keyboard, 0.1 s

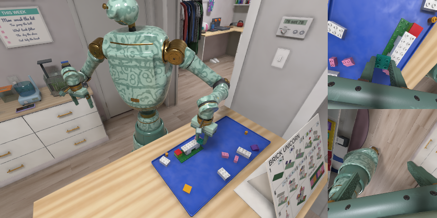R -538 538 796, 1 100 3, -95 0 32, 110. L 168 572 504, -1 100 -2, -74 0 67, 31. Base. Camera 686, -2 60 80, 100 3 0

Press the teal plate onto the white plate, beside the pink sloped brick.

L> a6 f8 w6 e2 x31
